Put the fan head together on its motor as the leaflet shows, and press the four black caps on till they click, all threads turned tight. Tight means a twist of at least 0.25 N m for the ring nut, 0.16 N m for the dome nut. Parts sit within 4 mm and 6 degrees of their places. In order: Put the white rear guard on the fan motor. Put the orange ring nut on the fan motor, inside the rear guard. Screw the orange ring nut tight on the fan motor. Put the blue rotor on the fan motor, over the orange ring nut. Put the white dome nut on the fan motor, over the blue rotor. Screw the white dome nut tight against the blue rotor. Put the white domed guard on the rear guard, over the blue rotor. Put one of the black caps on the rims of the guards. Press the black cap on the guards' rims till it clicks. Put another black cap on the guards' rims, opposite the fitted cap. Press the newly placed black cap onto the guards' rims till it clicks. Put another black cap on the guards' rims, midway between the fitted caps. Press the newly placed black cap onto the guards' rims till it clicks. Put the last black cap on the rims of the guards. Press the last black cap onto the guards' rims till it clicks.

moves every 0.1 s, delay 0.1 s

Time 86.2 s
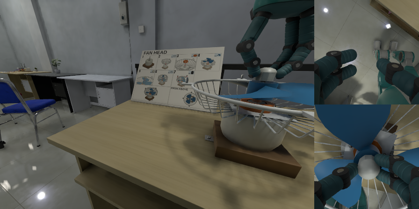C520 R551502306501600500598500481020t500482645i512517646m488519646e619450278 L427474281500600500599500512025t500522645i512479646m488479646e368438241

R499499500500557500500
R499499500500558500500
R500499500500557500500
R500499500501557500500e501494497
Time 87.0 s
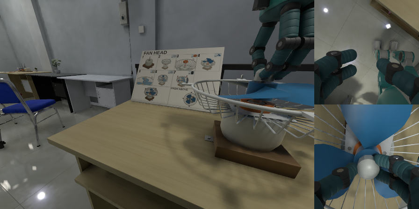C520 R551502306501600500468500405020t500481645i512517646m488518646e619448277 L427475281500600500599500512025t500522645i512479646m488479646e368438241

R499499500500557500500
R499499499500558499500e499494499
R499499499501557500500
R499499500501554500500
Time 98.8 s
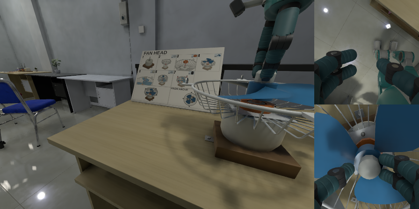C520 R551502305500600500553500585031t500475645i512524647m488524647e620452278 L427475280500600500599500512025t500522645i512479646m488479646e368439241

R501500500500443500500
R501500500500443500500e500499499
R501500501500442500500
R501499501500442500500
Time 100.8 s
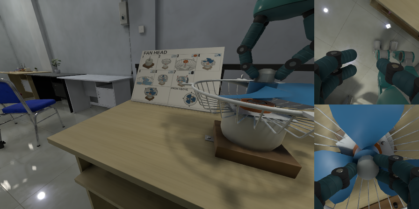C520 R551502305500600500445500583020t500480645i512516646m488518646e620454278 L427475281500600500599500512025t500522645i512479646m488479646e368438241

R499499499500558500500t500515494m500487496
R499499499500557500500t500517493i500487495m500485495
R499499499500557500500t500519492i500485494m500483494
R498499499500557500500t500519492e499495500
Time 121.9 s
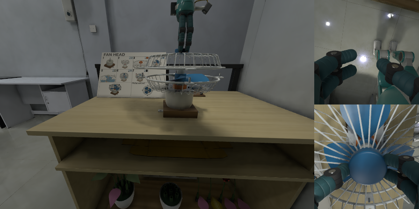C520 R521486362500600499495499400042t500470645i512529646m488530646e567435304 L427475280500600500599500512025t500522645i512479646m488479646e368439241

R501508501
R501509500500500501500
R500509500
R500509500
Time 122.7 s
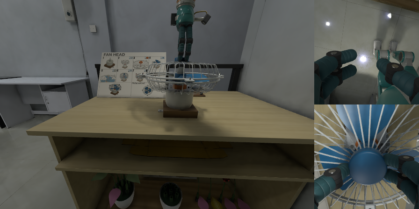C520 R521493362499600499495499400042t500470645i512529646m488530646e569438305 L427475280500600500599500512025t500522645i512479646m488479646e368439241

hold
R500501500t500515496i500489497m500488497
Rt500505499i500496499m500496499
Rt500499500i500501500m500501500
Rt500498500i500502500m500502500
Rt500497500i500503500m500503500
Rt500496500i500504500m500504500
Rt500494500i500506500m500506500
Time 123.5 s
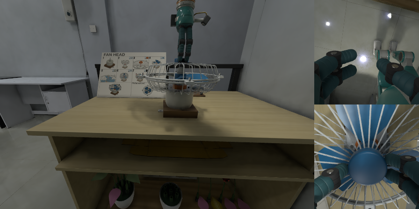C520 R521494362499600499495499400048t500467645i512532646m488532646e569439305 L427475280500600500599500512025t500522645i512479646m488479646e368439241

Ri500507500m500506500
Ri500506500m500504500
Ri500502500m500501500
hold
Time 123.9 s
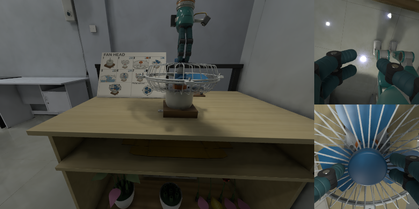C520 R521494362499600499495499400059t500462645i512538646m488538646e569439305 L427475280500600500599500512025t500522645i512479646m488479646e368439241

Ri500499500m500499500
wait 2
R500493500
R502484501500501500500
R508472504500505500500
R518465507500510499500t500504500i500496500m500496500
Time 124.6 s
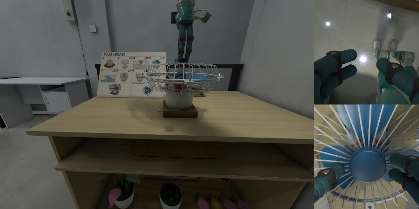C520 R521491362499600499495499400059t500462645i512538646m488537646e569437305 L427475280500600500599500512025t500522645i512479646m488479646e368439241

R533469513500514499500t500512500i500488500m500488500
R545479518501516499500m500488500
R552490520501516499500t500512500i500488500m500488500
R552497521500516500500t500504500i500496500m500497500
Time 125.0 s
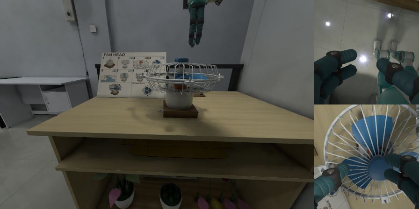C520 R534479367500600499476499403042t500471645i512530646m488529647e570434303 L427475280500600500599500512025t500522645i512479646m488479646e368439241

R547509519500516500500t500505498i500496499m500496499
R538518515500514499500t500503500i500498500m500497500
R522520509500509499500t500504500i500496500m500496500
R507518503m500496501
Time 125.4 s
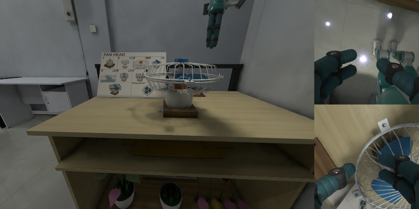C520 R555481375499600499454499411029t500477644i512524646m488523646e572438304 L427475280500600500599500512025t500522645i512479646m488479646e368439241

R500510500i500496501
R500503500t500506498i500496499m500495499
Rt500500501i500498501m500499500
Rt500499501i500499500
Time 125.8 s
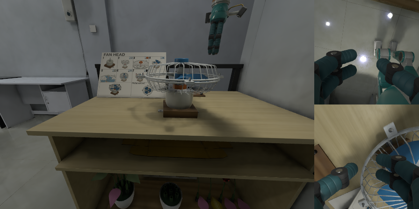C520 R556486376500600499452499412022t500481645i512520646m488519647e574440305 L427475280500600500599500512025t500522645i512479646m488479646e368439241

hold
B502497501
B505493504
B507487506
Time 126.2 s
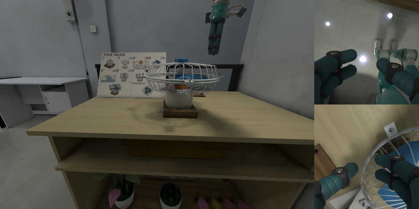C520 R556486376500600500452500412022t500480646i512519647m488519647e574440305 L427475280500600500599500512025t500522645i512479646m488479646e368439241

B510482508
B513477511
B516474513
B518471514
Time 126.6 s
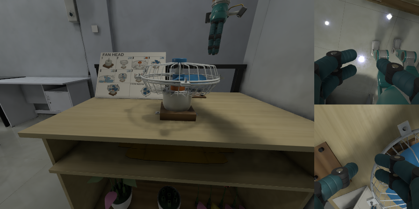C520 R556486376500600500452500412022t500480646i512519647m488519647e573440304 L427475280500600500599500512025t500522645i512479646m488479646e367439241

B519468516
B520465517
B521464517
B522464517
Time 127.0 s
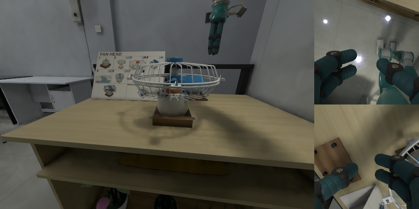C520 R556486376500600500452500412022t500480646i512519647m488519647e572440303 L427475280500600500599500512025t500522645i512479646m488479646e366439241

B522464518
B521465517
B519466516
B518469515
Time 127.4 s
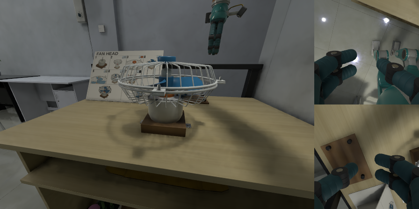C520 R556486376500600499452499412022t500480646i512519647m488519647e572440303 L427475280500600500599500512025t500522645i512479646m488479646e366439240

B516472514
B514476512
B512480510
B509485507
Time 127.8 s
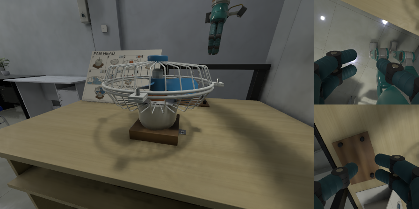C520 R556486376500600499452499412022t500480646i512519647m488519647e573440304 L427475280500600500599500512025t500522645i512479646m488479646e367439241

B506489505
B503495503
hold
hold
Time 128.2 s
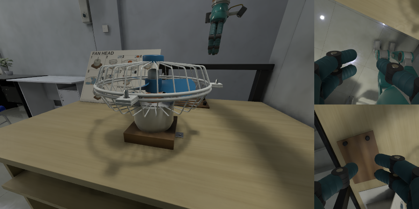C520 R556486376500600499452499412022t500480646i512519647m488519647e573440305 L427475280500600500599500512025t500522645i512479646m488479646e367439241

hold
hold
R501502500
R500508500
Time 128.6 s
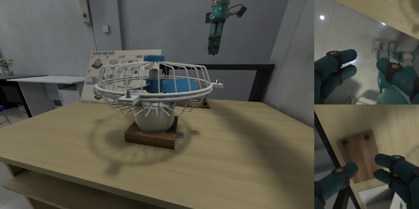C520 R556486376500600500452500412022t500480646i512519647m488519647e574440305 L427475280500600500599500512025t500522645i512479646m488479646e368439241

R500518500
R500536500
R501551500
R501559500
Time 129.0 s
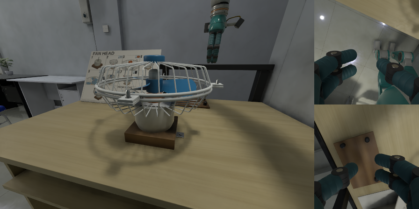C520 R556497376500600499452500412022t500480646i512519647m488519647e577443305 L427475280500600500599500512025t500522645i512479646m488479646e368439241

R501560500
R500559500
R500554499
R500541500
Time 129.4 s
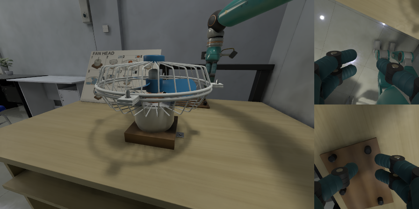C520 R557523376500600499452499412022t500480646i512519647m488519647e580454306 L427475280500600500599500512025t500522645i512479646m488479646e368439241

R500526500
R500512500
hold
hold
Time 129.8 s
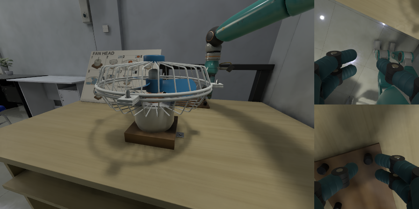C520 R557533376500600500452500412022t500480646i512519647m488519647e580461307 L427475280500600500599500512025t500522645i512479646m488479646e368439241

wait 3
R499500499
hold
R500500500
hold
hold
R499505500500501500500
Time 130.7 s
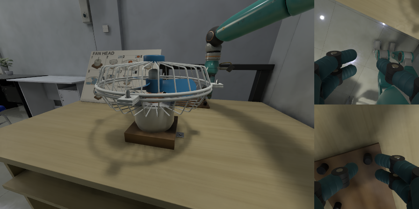C520 R557533376500600500452500412022t500480646i512519647m488519647e580461307 L427475280500600500599500512025t500522645i512479646m488479646e368439241

R499510501
R499516501
R499518502
R499515501501500500500
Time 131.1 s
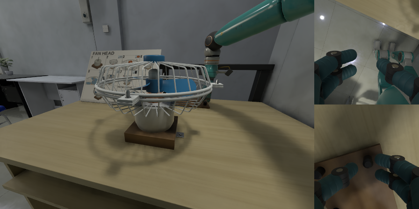C520 R556538376500600499451500413022t500480646i512519647m488519647e579463307 L427475280500600500599500512025t500522645i512479646m488479646e368439241

R499510500
R500505500
hold
hold
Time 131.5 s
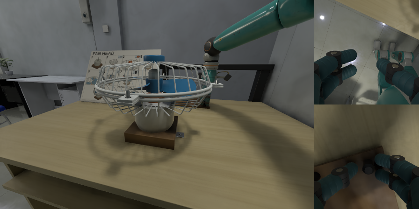C520 R556541376500600500451500413022t500480646i512519647m488519647e579466308 L427475280500600500599500512025t500522645i512479646m488479646e368439241

Rt500504500i500496500m500495500
Rt500505500i500495500
Rt500505500i500495500m500495500
Rt500505500i500495500m500494500
Rt500505500i500495500m500495500
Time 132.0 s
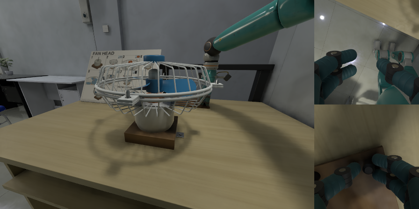C520 R556541376500600500451500413013t500484646i512515647m488514647e579466308 L427475280500600500599500512025t500522645i512479646m488479646e368439241

Rt500505500i500495500m500494500
Rt500501500i500499500m500499500
Rt500505497i500497498m500496498
Rt500509496i500494497m500493497
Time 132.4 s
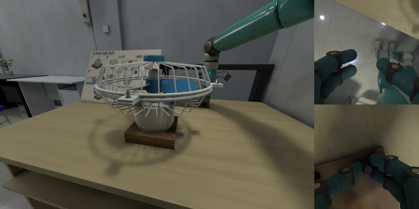C520 R556541377500600500451500413008t500487646i512512647m488511648e579466308 L427475280500600500599500512025t500522645i512479646m488479646e368439241

Rt500512495i500491496m500491496
Ri500492497
Ri500491497
hold
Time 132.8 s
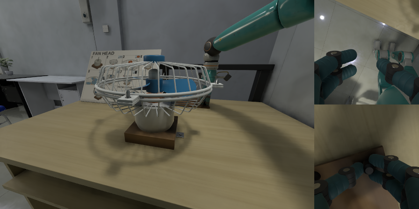C520 R556541377500600500451500413005t500489645i512511646m488510647e579466308 L427475280500600500599500512025t500522645i512479646m488479646e368439241

hold
R500492500
R500481499500499500500
R500465497500494500500
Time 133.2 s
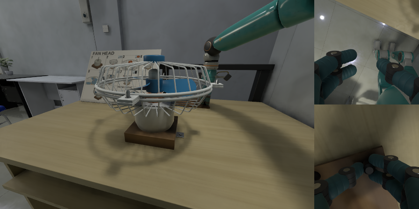C520 R556540376500600500451500413004t500489645i512511647m488510646e579465307 L427475280500600500599500512025t500522645i512479646m488479646e368439241

R499453493500488500500
R495446485500484500500e516466491
R492446476499483500500e518464488
R488451467499483500500
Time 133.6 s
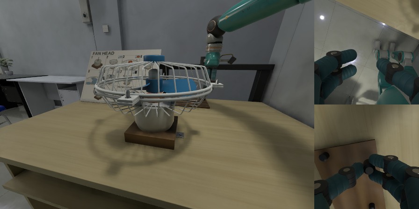C520 R555522373500600501465501406004t500489645i512511647m488510646e584454305 L427475280500600500599500512025t500522645i512479646m488479646e368439241

R484458460499482500500
R481464455499482500500
R478470453499482501500
R474475451499482501500
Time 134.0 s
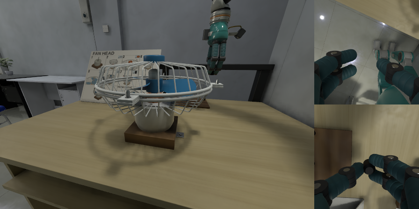C520 R549503357500600501491501400004t500489645i512511647m488510646e594441298 L427475280500600500599500512025t500522645i512479646m488479646e368439241

R471479450499482500500
R469483450499482500500e503486492
R467486450499482500500e497487496
R465489451499483500500e492489500
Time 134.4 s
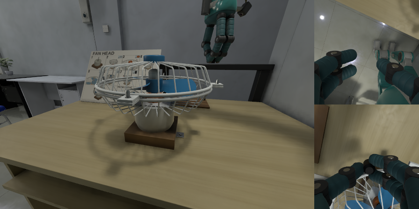C520 R536494335500600501518501402004t500489645i512511647m488510646e598435293 L427475280500600500599500512025t500522645i512479646m488479646e368439241

R463492452499482500500e486490504
R461495453499482500500e480490507
R460497454499482501500e475491509
R458499455499482501500e469492511
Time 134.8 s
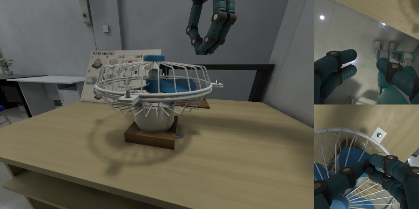C520 R521490314501600501543500410004t500489645i512511647m488510646e592430294 L427475280500600500599500512025t500522645i512479646m488479646e368439241

R457501457499483500500e462490511
R455504459499482500500
R454507461500482501500
R455511465500483501500
